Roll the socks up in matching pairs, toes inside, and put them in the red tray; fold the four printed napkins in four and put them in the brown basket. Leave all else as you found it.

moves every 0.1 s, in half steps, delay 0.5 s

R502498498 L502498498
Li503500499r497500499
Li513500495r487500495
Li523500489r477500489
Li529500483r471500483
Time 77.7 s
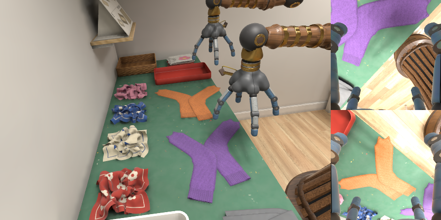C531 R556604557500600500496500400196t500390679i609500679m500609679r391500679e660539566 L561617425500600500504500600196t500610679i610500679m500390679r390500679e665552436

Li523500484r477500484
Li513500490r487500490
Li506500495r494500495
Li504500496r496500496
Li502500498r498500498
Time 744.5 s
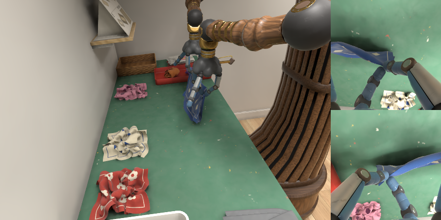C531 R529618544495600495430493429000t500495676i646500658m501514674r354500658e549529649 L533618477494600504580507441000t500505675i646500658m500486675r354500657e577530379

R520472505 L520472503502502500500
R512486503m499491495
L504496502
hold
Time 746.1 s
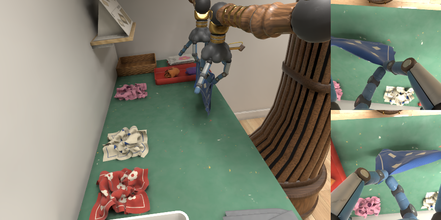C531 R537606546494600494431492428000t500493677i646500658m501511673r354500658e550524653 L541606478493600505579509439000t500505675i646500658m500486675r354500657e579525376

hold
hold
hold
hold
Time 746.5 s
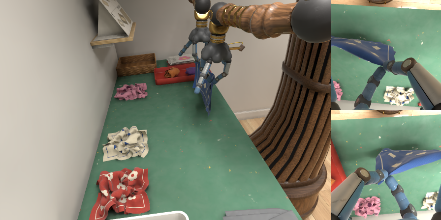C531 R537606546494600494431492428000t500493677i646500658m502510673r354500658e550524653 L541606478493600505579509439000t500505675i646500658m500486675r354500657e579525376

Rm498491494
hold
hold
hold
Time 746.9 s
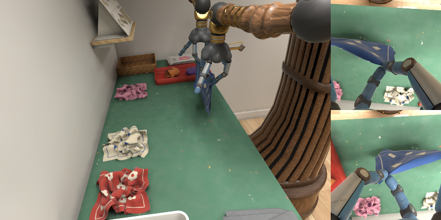C531 R536606546494600494431492428000t500492677i646500658m502509672r354500658e550524653 L541606478493600505579509439000t500505675i646500658m500486675r354500657e579525376

hold
hold
Rm498491495
hold
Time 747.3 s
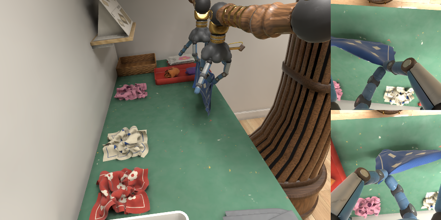C531 R537606546494600494431492428000t500492677i646500658m502509672r354500658e550524653 L541606478493600505579509439000t500505675i646500658m500486675r354500657e579525376

hold
Rm498491494
hold
Rm498491494
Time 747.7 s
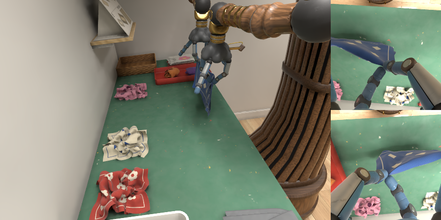C531 R537606546494600494431492428000t500492677i646500658m502508672r354500658e550524653 L541606478493600505579509439000t500505675i646500658m500486675r354500657e579525376

hold
Rm499491495
hold
Rm499491494
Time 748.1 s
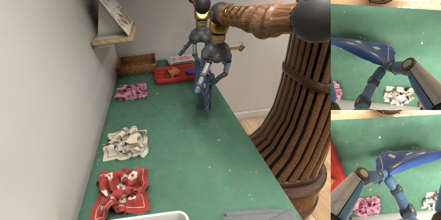C531 R537606546494600494431492428000t500492678i646500658m502507671r354500658e550524653 L541606478493600505579509439000t500505675i646500658m500486675r354500657e579525376

Rm499490493
hold
hold
hold
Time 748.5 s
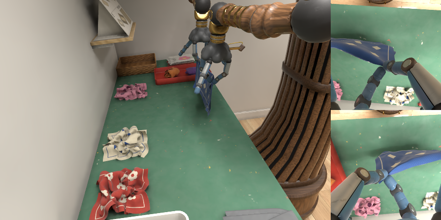C531 R537606546494600494431492428000t500492677i646500658m501506671r354500658e550524653 L541606478493600505579509439000t500505675i646500658m500486675r354500657e579525376

hold
hold
hold
R498500500 L498500500
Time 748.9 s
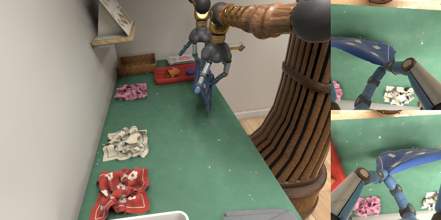C531 R537606546494600494431492428000t500492677i646500658m501505671r354500658e550524653 L541606478493600505579509439000t500505675i646500658m500486675r354500657e579525376

R476498497 L476500497
R454498495 L454498497e479488509
R444500495 L444498495
R442500496 L442500496
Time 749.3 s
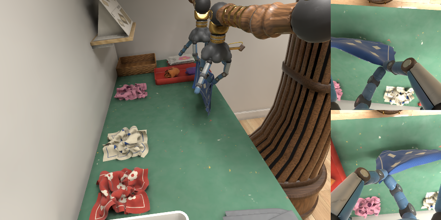C531 R537606546494600494431492428000t500492677i646500658m501505671r354500658e550524653 L541606478493600505579509439000t500505675i646500658m500486675r354500657e579525376

R444498495e485488487 L444498495
R446496495e485488485 L446498495
R446498495e485490485 L446496495
R446498495 L444498495
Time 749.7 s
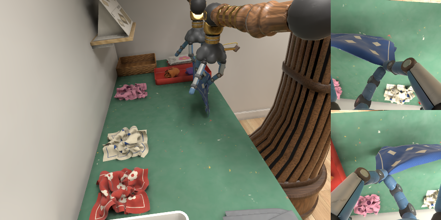C531 R528606545495600494431492428000t500492677i646500658m501505671r354500658e548523651 L533606477494600505579508439000t500505675i646500658m500486675r354500657e575524378

R444498495 L443498493
R444498495 L446498495
R450500497 L450500495e477492517
R456500497 L456500497
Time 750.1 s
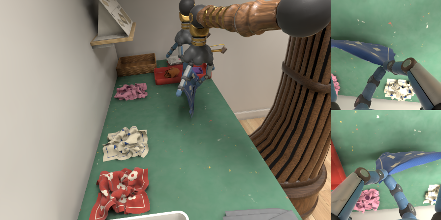C531 R515606544495600494431492428000t500492677i646500658m501505671r354500658e545520648 L520606477494600505579508439000t500505675i646500658m500486675r354500657e571522381

R458500497 L458500497
R460500496e487496481 L458500497
R460500494e485494477 L458500497
R458500497e487498479 L458500497
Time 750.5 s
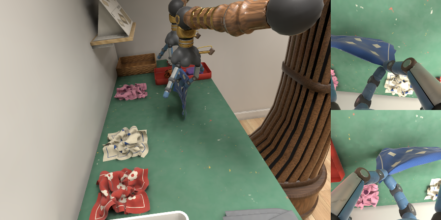C531 R502606543495600494431492428000t500492677i646500658m501505671r354500658e542520644 L507606475494600505579508439000t500505675i646500658m500486675r354500657e567521384

R456500497e489500481 L458500497
R458500497e487500477 L458500499
R458500497e486500475 L458500497
R460502496e489502477 L462502496
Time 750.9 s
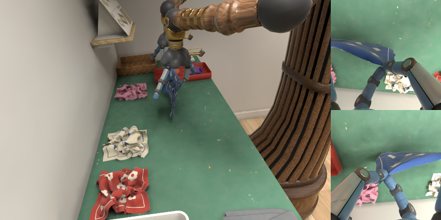C531 R493606542495600494431492428000t500492677i646500658m501505671r354500658e539519640 L497607475494600505579508439000t500505675i646500658m500486675r354500657e563520388

R476508497e493506482 L476508497
R490516501e497510488 L490518499
R498520500 L496520500
R500520500 L500520502
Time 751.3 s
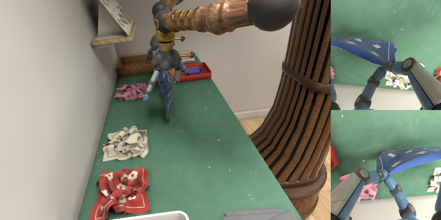C531 R482607541495600494431492428000t500492677i646500658m501505671r354500658e536519635 L487607474494600505579508439000t500505675i646500658m500486675r354500657e559520392

R508520502500500504500 L508518502498500504500
R518518501502500506500 L518516503496500506500
R524514501502500506500 L524514503494500506500
R524512501502500506500 L524514503
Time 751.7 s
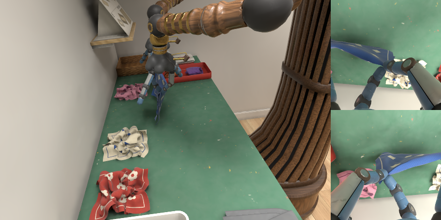C531 R478610541495600494431492428000t500492677i646500657m501505671r354500658e536520633 L483611474494600506579508439000t500505675i646500658m500486675r354500657e558522394

R522514503504500506500 L522516503496500504500
R522516503504500506500 L522516503496500504500e500504502
R522516503502500506500 L520514503494500504500
R522516503502500504500e502504500 L522514503496500504500
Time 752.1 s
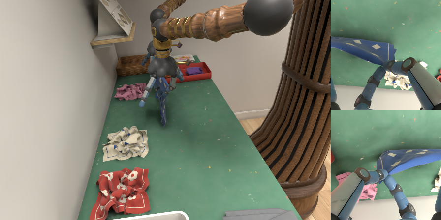C531 R481615541492600495432491428000t500492677i646500657m501505671r354500658e537522634 L486615474490599503579510439000t500505675i646500658m500486675r354500657e559524393

R526518502502500504500 L526518502498498504500
R532520502500500504500 L530520502498500504500
R534522504500500504500 L534522504498500504500
R532520504500500506500 L534520504500500506500
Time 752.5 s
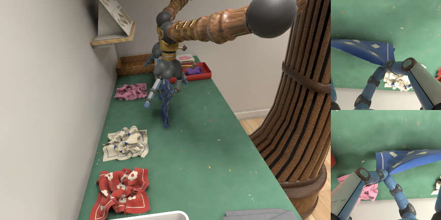C531 R485618541487599498432490427000t500492677i646500657m501505671r354500658e538524635 L490618474487599500578510439000t500505675i646500658m500486675r354500657e560525393

R532520504 L532522502
R532522502498500504500 L532520502498500504500
R532522502498500504500e508514507 L532522502498500504500e510512497
R532522504500500504500 L532522504500500504500e512514495
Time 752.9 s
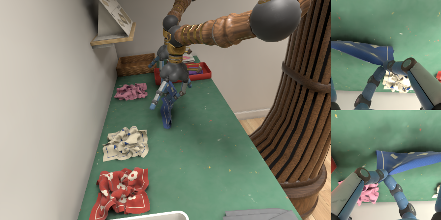C531 R491623542484599499432488427000t500492677i646500657m501505671r354500658e540527636 L496623475484599499578512439000t500505675i646500658m500486675r354500657e563528391

R532520504500500504500 L532520504500500504500e514516495
R532520504500500504500 L532520504500500504500e514518497
R532520504500500506500 L532522502498500506500e514518497
R532522504 L532520502
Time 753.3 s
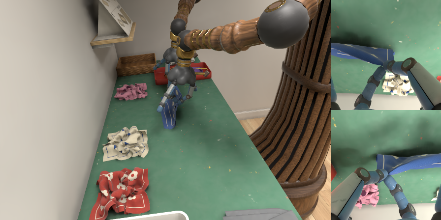C531 R498628542481598498433485427000t500492677i646500657m501505671r354500658e543530639 L503628475480598498578514439000t500505675i646500658m500486675r354500657e567532389

R532522502498500504500 L532520504500500504500
R532520504498500506500 L532520504500500506500
R532518504500500506500 L534520502498500506500
R534518502500500506500 L532518502498500506500
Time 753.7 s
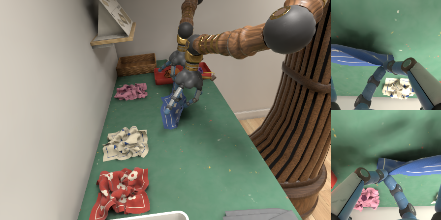C531 R504633543477597499433483428000t500492677i646500657m501505671r354500658e545534641 L509633476477597498577517439000t500505675i646500658m500486675r354500657e570535387

R532520504500500506500 L532520504500500506500
R532520504498500506500 L532520504500500506500
R532520502498500506500 L532520504498500506500
R532520502500500508500e512516501 L534520504498500506500e514514499
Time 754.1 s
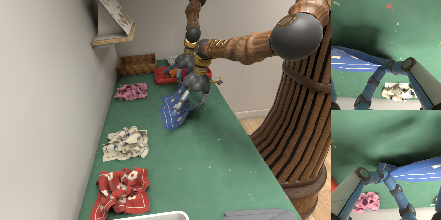C531 R511637544473596498434480428000t500492677i646500657m501505671r354500658e549538642 L516638476473596498577520439000t500505675i646500658m500486675r354500657e575540386

R532520504500500506500e510514501 L532520502500500506500
R532520504498500506500 L532518502500500506500
R532520502498500506500 L532520502498500506500
R532518502500500506500 L532520504498500506500
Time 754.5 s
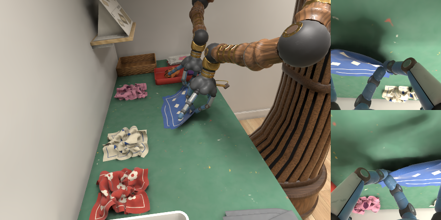C531 R518642544469595498435477428000t500492677i646500657m501505671r354500658e553543644 L522642477469595497576523439000t500505675i646500658m500486675r354500657e579544386

R530516504500500504500 L528516504500500506500
R526512502500500504500 L526512502500500504500
R524512503 L526512502
R524512503500500502500 L524512503500500502500
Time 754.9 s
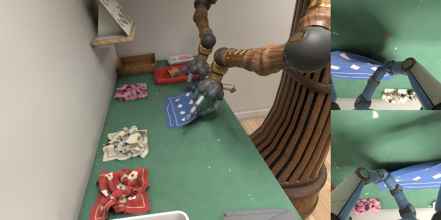C531 R524647545464593497436473428000t500492677i646500657m501505671r354500658e557547645 L529647477464593497574527439000t500505675i646500658m500486675r354500657e584548385

R524512503500500504500 L524512503498500504500
R524510503 L522510503
R516508501500498502500 L516508501
R510508499 L510508501
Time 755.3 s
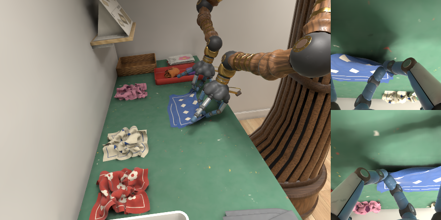C531 R530650545461592497437472428000t500492677i646500657m501505671r354500658e560550645 L535650478461592497573529439000t500505675i646500658m500486675r354500657e587551385

Ri503497498 Li503503498
hold
Rt500490502i504496496m498514509 L506504502494502504500t500513503i504504496m500494504
R504502500506498502500t500481502i504496497m498523510 L504504502494502502500t500525504i503504498m499486506
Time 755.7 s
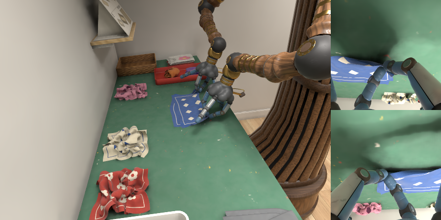C531 R533651545461592496437470429000t500492677i643503660m501505671r354500658e562552646 L538652478461592498574530440000t500505675i642496660m500486675r354500657e590553384

R504502500506498500500t500481500i505495496m499529509 L504502502494502498500t500530503i508505492m499480506
R502500500506498498500t500481500i505495495m500521502 L504502500494502496500t500514501i507506493m500488502
R502496502504498498500t500489500i504496496m500511499 L502500500494502496500t500502500i505506495
R502496502504498496500i501497499m500504499 L500496500496502496500i502504498m500500499
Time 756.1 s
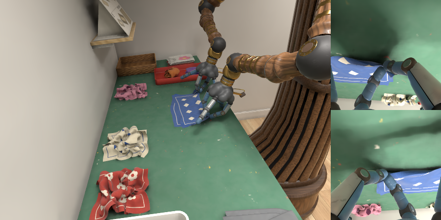C531 R534652545461592495437469429000t500491677i642504661m501506672r354500658e563552647 L538652478461592499574531440001t500507676i642496661m500487674r354500657e591552384

R500494502504498494500i500498500 L498492500498500496500i501502499
R495486508500494492500i503501497e482468507 L490486501503494492500t500499500i500499501
R489476517497488488500i502502498e479446523 L482480503509486489500i498497502
R485472521495484484500 L476478503509482489500
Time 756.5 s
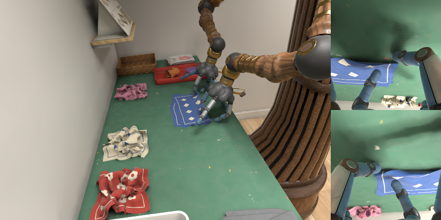C531 R534652545464593496436472428048t500467678i645499658m500534679r354500658e561552646 L539652478464593498575527439042t500532679i647501656m500470680r354500657e589552384

R485470521495482482500 L476478505509482487500e490496503
R485470521495484484500i503501497 L478476505511482487500e490494501
R485472521495484484500 L478476501511482489500
R487470519495484484500 L478478501511482489500
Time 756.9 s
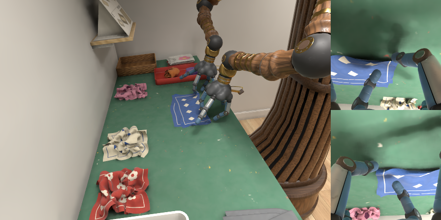C531 R533649547470595495438477425050t500465679i644499659m500535679r354500657e558545648 L537650478470595499579525444040t500530679i648502656m500471679r354500657e588551384

R485470519495484484500 L476480503509482487500
R481478517499480490500 L466492506505482490500
R477486515502474496500 L454504509501480490500
R477490515504472498500 L451510511499478490500
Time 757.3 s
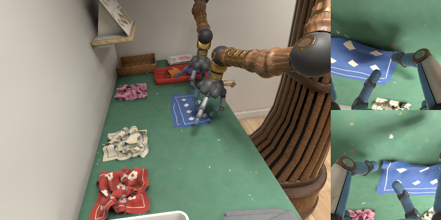C531 R530643552483598488446481418050t500465679i644500659m500535679r354500657e555532654 L532645479479598503588521458039t500529679i646500657m500471679r354500657e587551385

R477490517504474498500 L452508509498478492500
R477490515504474498500 L452508509498478492500
R477488515504472500500 L452508509498476492500e461508543
R477490515506472500500 L453508511500478492500e461504543
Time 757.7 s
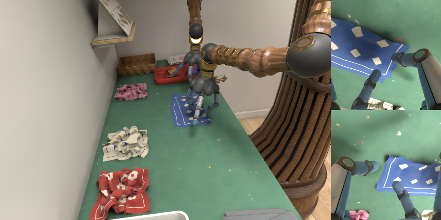C531 R526639555493599486458484411050t500465679i644500659m500535679r354500657e550520655 L524643481487599505595514472039t500529679i646500657m500471679r354500657e584553388

R477490515506474498500 L453508511500478492500
R477490515504474498500e481466483 L452508509498478492500
R481490513504476500500e483472483 L454508509498480492500
R489492509504486500500e487484485 L472504506500488496500
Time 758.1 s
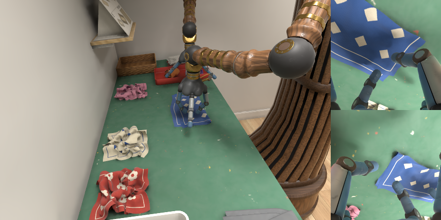C531 R521637559497599488478487403050t500465679i644500659m500535679r354500657e546511653 L513646483494600501599506489039t500529679i646500657m500471679r354500657e576556398

hold
hold
L504498498500500502500
hold
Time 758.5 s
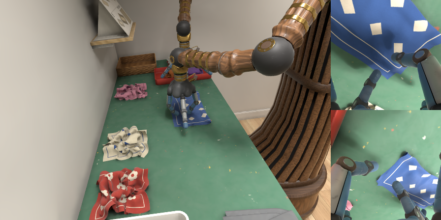C531 R515635562500600491497491400050t500465679i644500659m500535679r354500657e542503649 L502648485501600500600499506039t500529679i646500657m500471679r354500657e568556407

hold
R500500500
hold
R502500498
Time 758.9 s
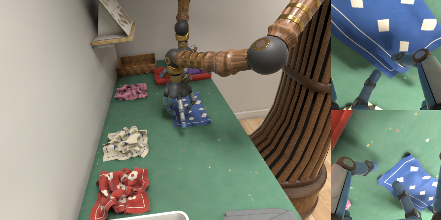C531 R515634563500600492499492400050t500465679i644500659m500535679r354500657e541503649 L501648485502600500600498508039t500529679i646500657m500471679r354500657e568556408

hold
hold
hold
L500508498
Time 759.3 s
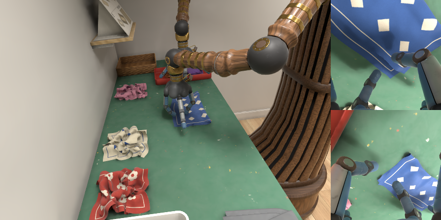C531 R515635563500600492499492400050t500465679i644500659m500535679r354500657e541503649 L501648485501600500600499508039t500529679i646500657m500471679r354500657e568556408

L500520498
L500524500
L500522500
L500516500500500500500
L500510500
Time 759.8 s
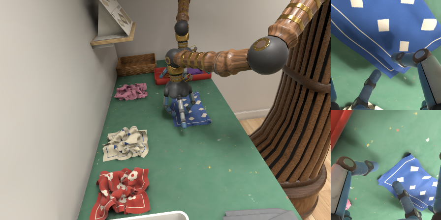C531 R515635563500600492499492400050t500465679i644500659m500535679r354500657e541503648 L501648485501600500600499508039t500529679i646500657m500471679r354500657e568557408

L502506500
L502506498
L502504498
hold
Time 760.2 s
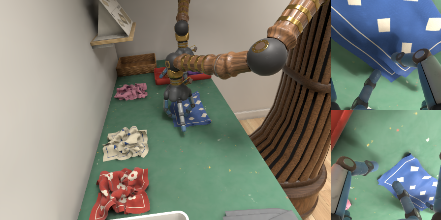C531 R515635563500600492499492400050t500465679i644500659m500535679r354500657e541503648 L501653485502600500600498508039t500529679i646500657m500471679r354500657e568559410

hold
Lt500492501
hold
hold
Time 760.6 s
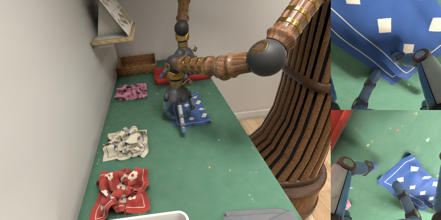C531 R515635563500600492499492400050t500465679i644500659m500535679r354500657e541503648 L500655485501600500600499507039t500529679i646500657m500471678r354500657e569559411

Lt500492500
Lt500492500
hold
Lt500489497
Lt500487496
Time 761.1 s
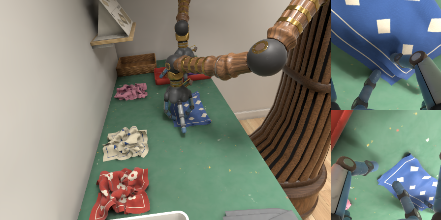C531 R515635563500600492499492400050t500465679i644500659m500535679r354500657e541503648 L501654485502600500600498507036t500525681i646500657m500471679r354500657e569559411

Lt500486495
Lt500488495
Lt500492497
Lt500496498
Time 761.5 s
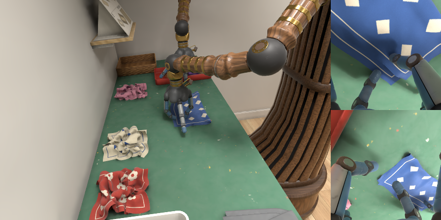C531 R515635563500600492499492400050t500465679i644500659m500535679r354500657e541503648 L502654485503600500600497507033t500523683i646500657m500471679r354500657e568559411

Lt500499499
hold
Rt500490500m500495501
hold
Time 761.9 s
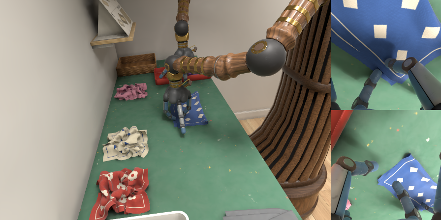C531 R515635563500600492499492400050t500465679i644500659m500535679r354500657e541503648 L500655485502600500600498507016t500508678i646500657m500473678r354500657e568559411

Rt500489500m500495501
Rt500490500m500495500
Rm500495500
Rm500495500
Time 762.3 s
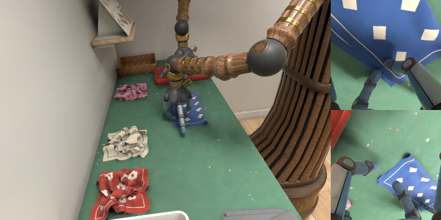C531 R515635563500600492499492400052t500463679i644500659m500534679r354500657e541503648 L500655485501600500600499507016t500508677i646500657m500472678r354500657e569559411

Rm500494499
Rm500493499
Rm500495499
hold
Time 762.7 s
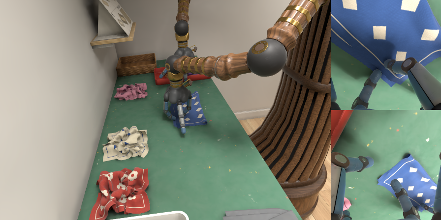C531 R515635563500600492499492400059t500449679i644500659m500528680r354500657e541503648 L501655485501600500600499507016t500508677i646500657m500472678r354500657e569559411

hold
R501500490502496502500 L504488498
R499504480504494502500 L504472498
R498504474504492500500 L500464498t500500501e488482493
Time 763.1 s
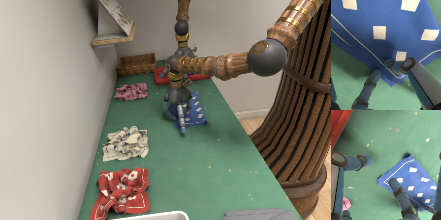C531 R515635563500600492499492400054t500448679i644500659m500521679r354500657e541503648 L501655485501600500600499507016t500508677i646500657m500472678r354500657e569559411

R498504474504494500500 L502464496
R500504472504496500500 L513470479500510502500
R502504472 L519474459500518504500
R502504470502498502500 L521474451502522504500
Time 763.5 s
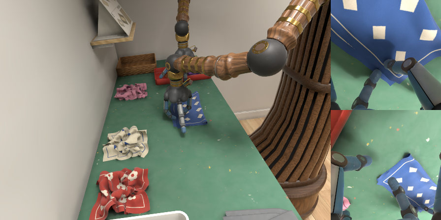C531 R514635561500600493501493400053t500448679i644500659m500520679r354500657e540503646 L501652485501600500600499507017t500507677i646500657m500471679r354500657e569559410

R502504468e484508469 L523474450502524504500
R500504468e484508467 L523476450500522504500
R500504470502498500500 L521476451500522504500
R500504470 L521476451500522504500e525470454
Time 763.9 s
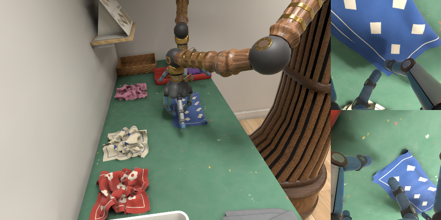C531 R514636555501600495505495400053t500448679i644500659m500520679r354500657e536505640 L502646480499600500600501501017t500508678i646500657m500471679r354500657e571555403

R500504470 L521476451500522504500e527468454
R502506470500498500500 L521476451502522504500e529472456
R502506472 L521476451500522504500e531472458
R502504472502498502500 L521474451500522504500e534470460
